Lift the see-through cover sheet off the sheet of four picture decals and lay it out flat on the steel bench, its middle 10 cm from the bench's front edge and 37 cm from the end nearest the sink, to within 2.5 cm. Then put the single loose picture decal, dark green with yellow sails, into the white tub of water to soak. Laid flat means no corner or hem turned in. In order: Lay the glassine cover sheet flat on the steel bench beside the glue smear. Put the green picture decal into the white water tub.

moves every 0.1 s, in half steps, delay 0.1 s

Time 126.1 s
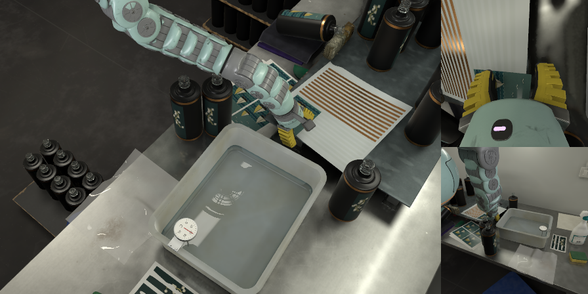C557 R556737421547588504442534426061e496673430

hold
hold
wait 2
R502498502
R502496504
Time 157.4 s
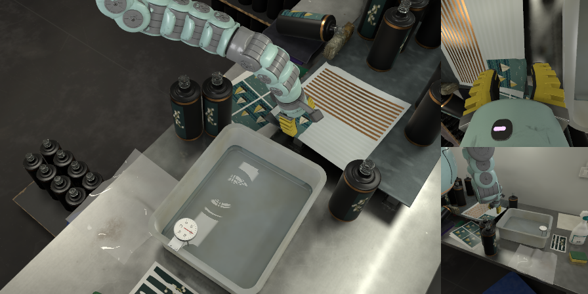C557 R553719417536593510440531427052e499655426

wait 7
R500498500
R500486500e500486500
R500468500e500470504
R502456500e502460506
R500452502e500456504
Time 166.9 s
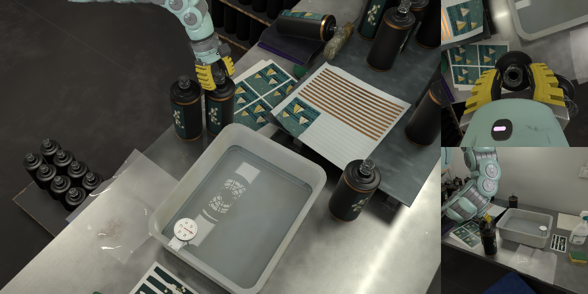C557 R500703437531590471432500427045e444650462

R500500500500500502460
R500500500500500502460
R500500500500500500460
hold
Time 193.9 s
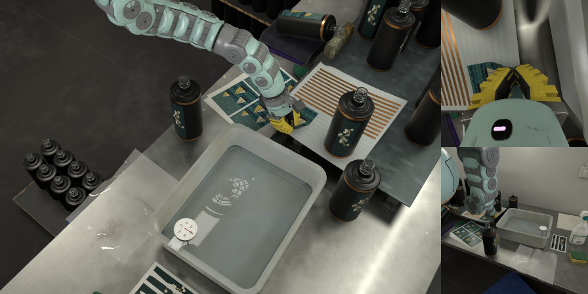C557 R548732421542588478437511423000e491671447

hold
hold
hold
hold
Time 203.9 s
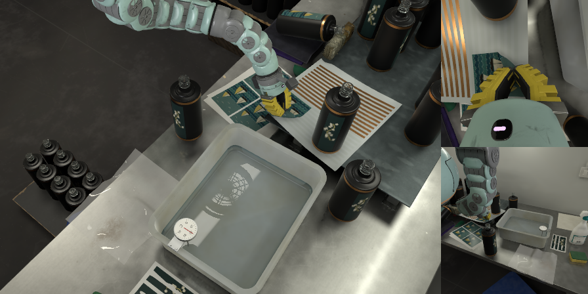C557 R543729434536588470436500423000e487668458

R498502510
R498502512
R496502514500500500500
R496502516
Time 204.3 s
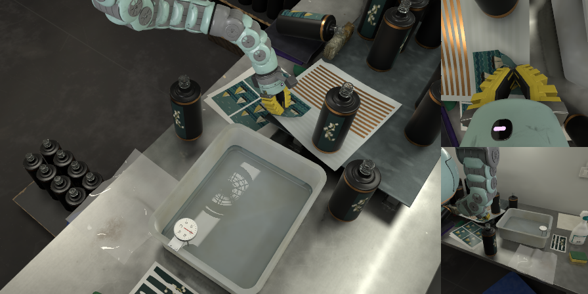C557 R543729435536588470436500423000e486669459

R496502514
R498502508
R498502510
R496502510
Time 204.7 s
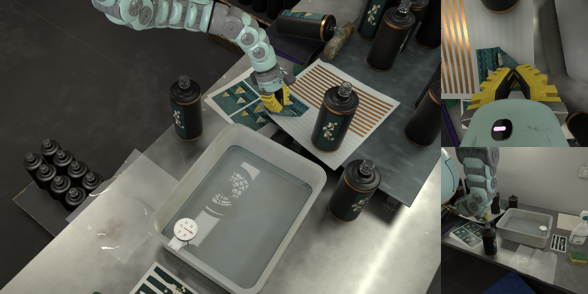C557 R542730438536588470436500423000e485669460

R498502510
R498502510
R498502510
R496502510
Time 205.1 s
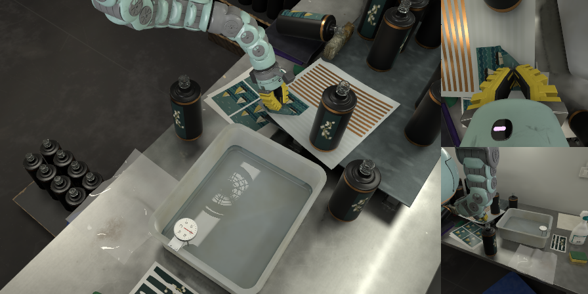C557 R541730440536588470436500423000e485669461

R496502510
R498502510
R498502512
R498502510
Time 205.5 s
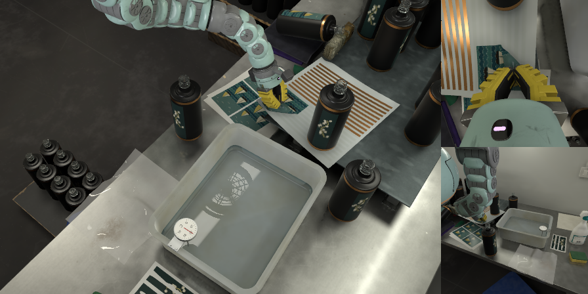C557 R541730442536588470436500423000e484669462

R498502510
R498500508
R498500510
R498502510
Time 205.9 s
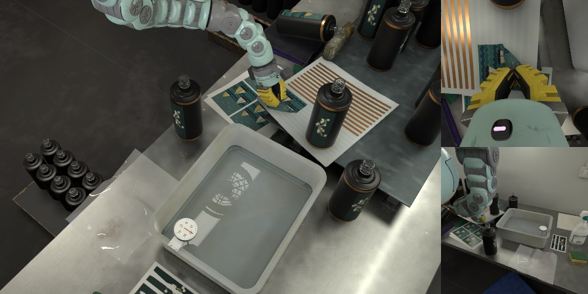C557 R540731444536588470436500423000e484669462

R498502510
hold
R500500504
hold
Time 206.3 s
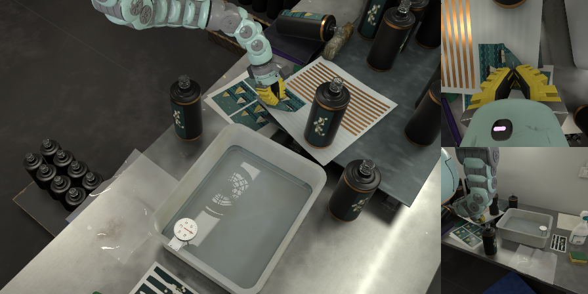C557 R540731445536588470436500423000e483669463

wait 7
R510500486
R516500474
R514498476
R504500494
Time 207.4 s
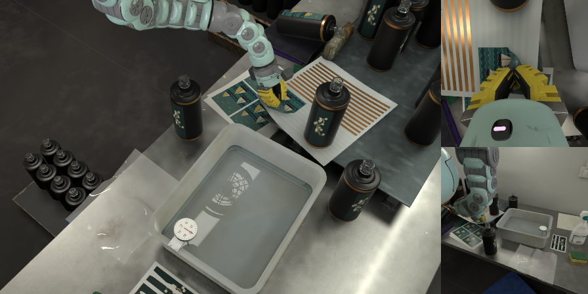C557 R542731442536588470436500423000e486669460

R488500520
R476500540
R470502552
R474502548
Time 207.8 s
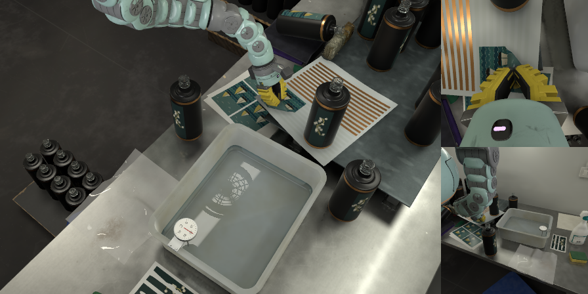C557 R539731446536588470436500423000e482669465

R482500530
hold
hold
hold
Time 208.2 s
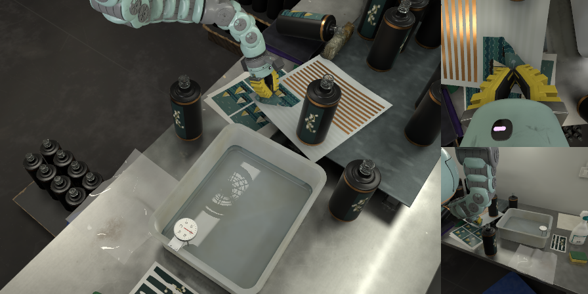C557 R536731452536588470436500423000e480668467

hold
hold
hold
hold
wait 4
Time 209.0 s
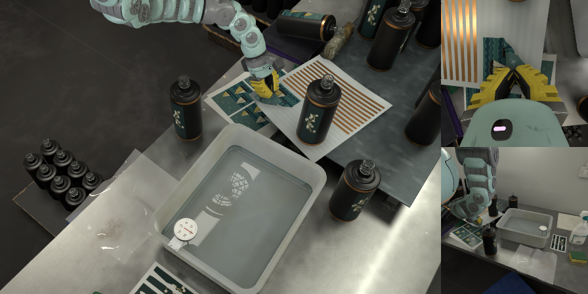C557 R536731451536588470436500423000e480668467

hold
hold
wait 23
R510496476
R520494454e516508476
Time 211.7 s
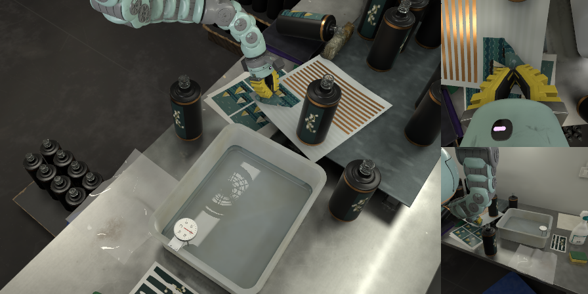C557 R537731450536588470436500423000e480668466

R518494460e514506480
R504498492
R482508540
R468512574
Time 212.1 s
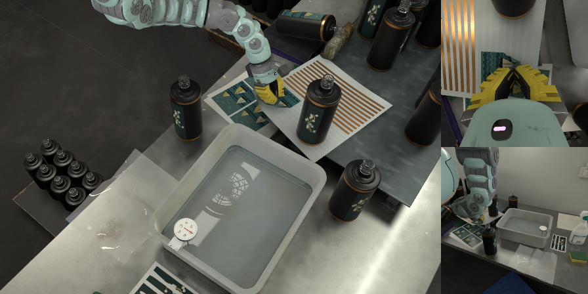C557 R538730447536588470436500423000e481669465

R462516590
R464514580
R478508550
hold
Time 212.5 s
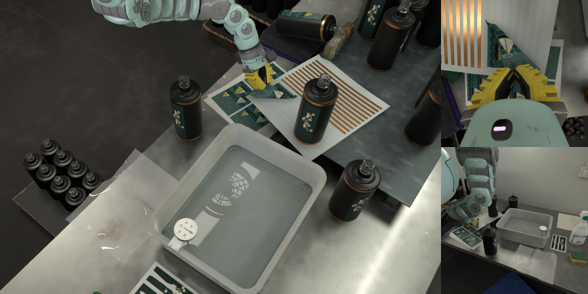C557 R531733463536588470436500423000e476669471

hold
hold
hold
R508500484
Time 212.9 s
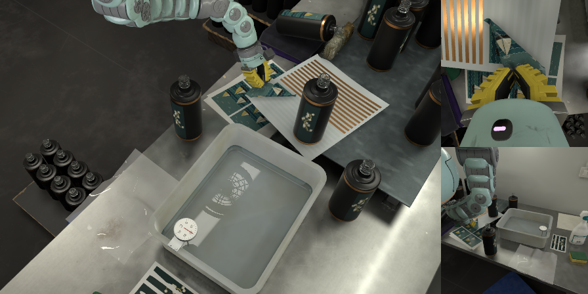C557 R531733463536588470436500423000e476669471

R516500470
R514498472
R502500496
R476502542
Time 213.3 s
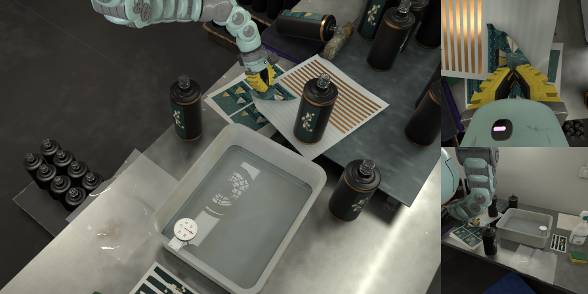C557 R533733459536588470436500423000e477669469

R458502580
R446504602
R450502598
R466502562
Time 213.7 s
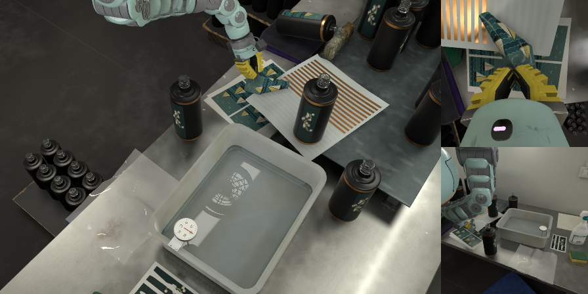C557 R523733477536588470436500423000e472668476

hold
R502500498
R502500498500500500500
hold
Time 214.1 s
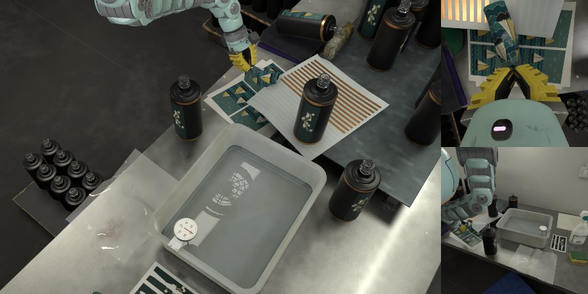C557 R521733480536588470436500423000e471668477

hold
hold
hold
hold
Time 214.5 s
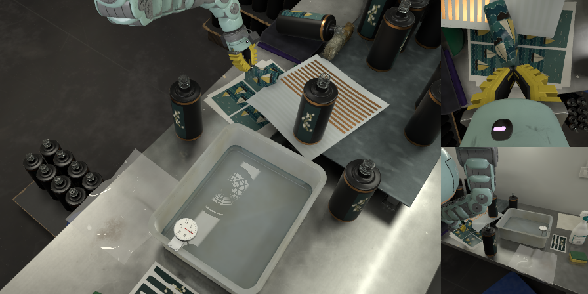C557 R521733480536588470436500423000e471668477

hold
hold
hold
hold
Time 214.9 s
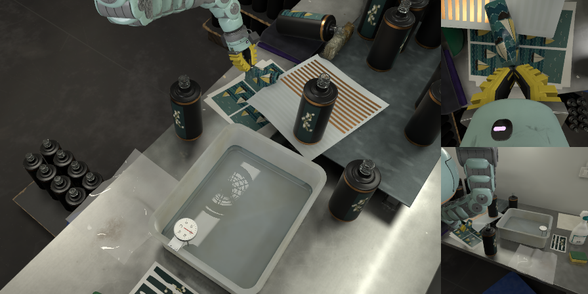C557 R521733480536588470436500423000e471668477

hold
hold
hold
hold
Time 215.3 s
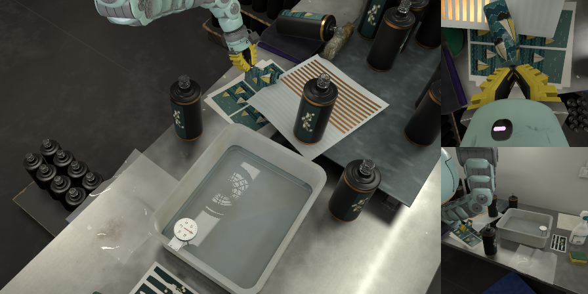C557 R521733480536588470436500423000e471668477

hold
hold
hold
hold
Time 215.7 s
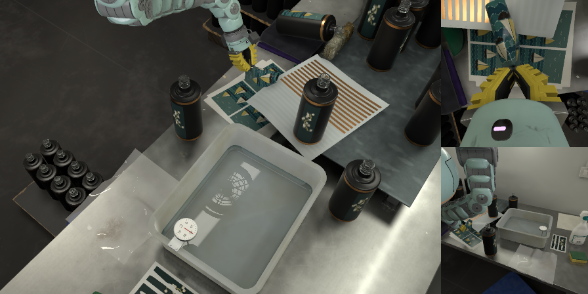C557 R521733480536588470436500423000e471668477

hold
hold
hold
hold
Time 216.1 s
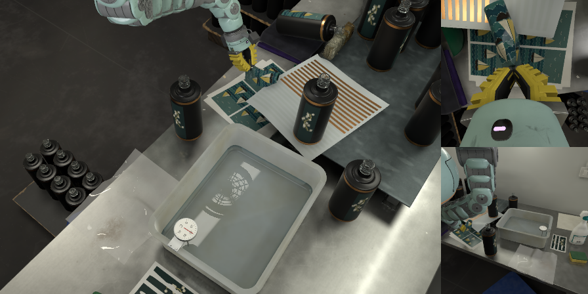C557 R521733480536588470436500423000e471668477

hold
hold
hold
hold
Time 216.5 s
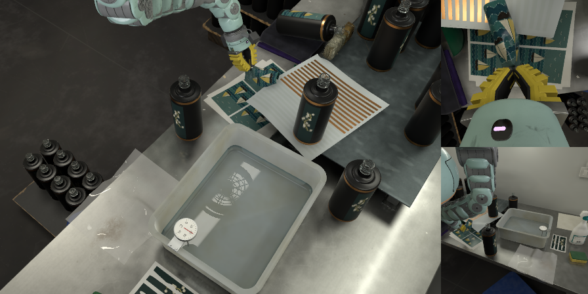C557 R521733480536588470436500423000e471668477

hold
hold
hold
R500494500e498498500
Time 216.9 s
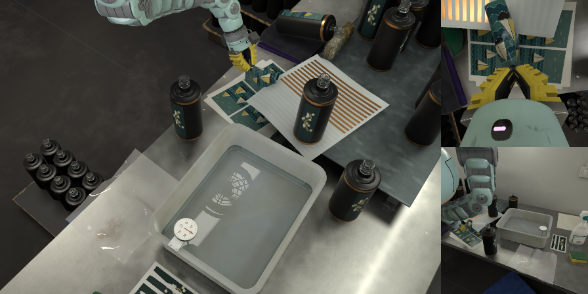C557 R521733480536588470436500423000e471668477

R500480500e496486500
R500464500e498468500
R500450500e498454500
R498448500e496450504
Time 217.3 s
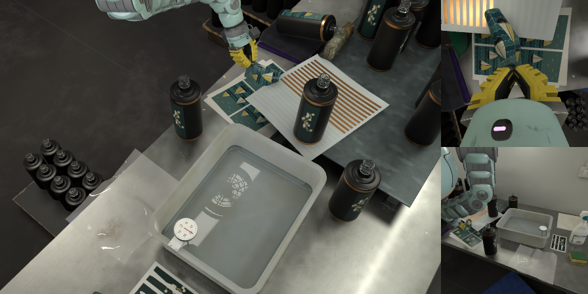C557 R521726479536588470436500423000e471662477

R498456500e498458500
R502460498e502462498
R502460500e502462498
R500470500e504468496
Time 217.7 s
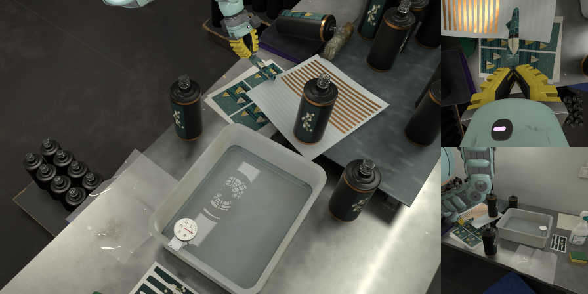C557 R521717480536588470436500423000e470653477

Re506482494
hold
hold
hold
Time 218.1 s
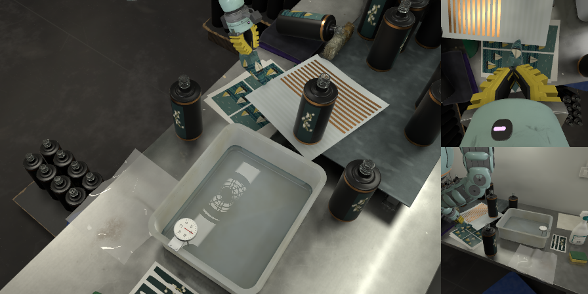C557 R521716479536588470436500423000e471651476

hold
hold
hold
hold
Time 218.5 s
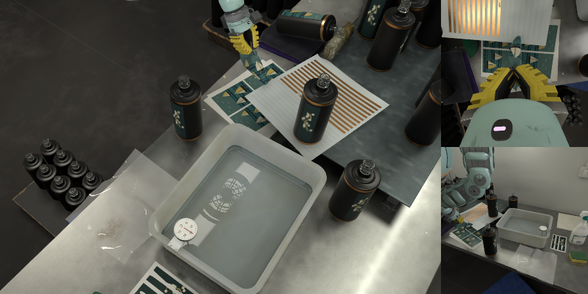C557 R521716480536588470436500423000e471651477

hold
hold
hold
hold
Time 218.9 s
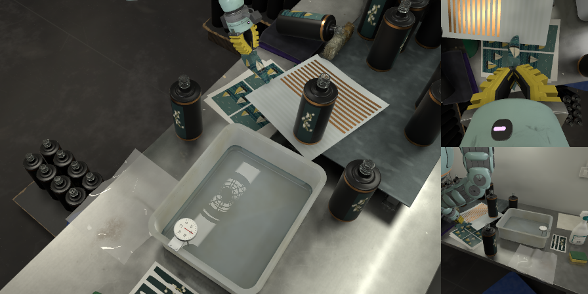C557 R521716480536588470436500423000e471651477

hold
hold
hold
hold
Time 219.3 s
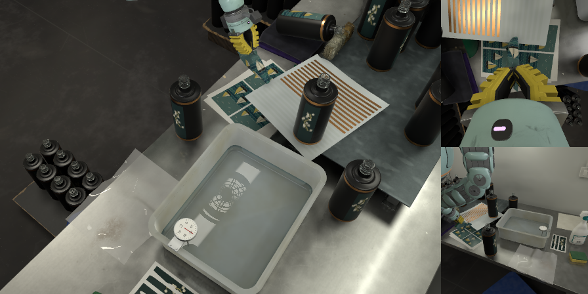C557 R521716480536588470436500423000e471651477

hold
hold
hold
hold
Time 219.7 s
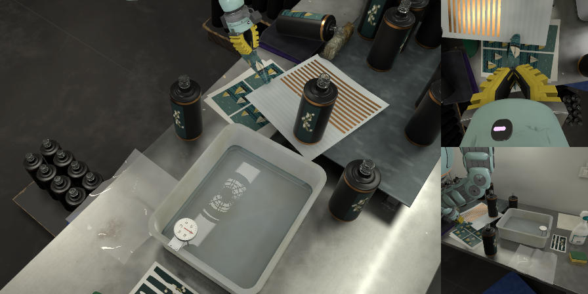C557 R521716480536588470436500423000e471651477

hold
hold
hold
hold
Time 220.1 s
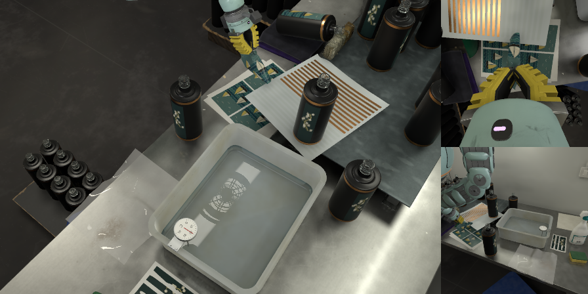C557 R521716480536588470436500423000e471651477

hold
hold
hold
hold
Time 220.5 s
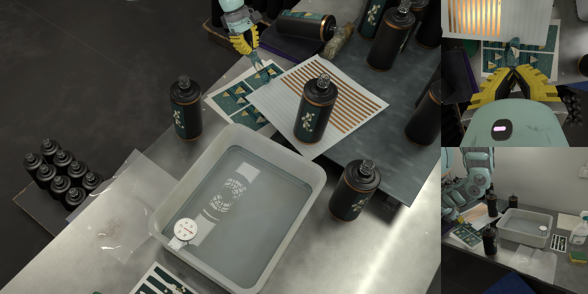C557 R521716480536588470436500423000e471651477

hold
hold
hold
hold
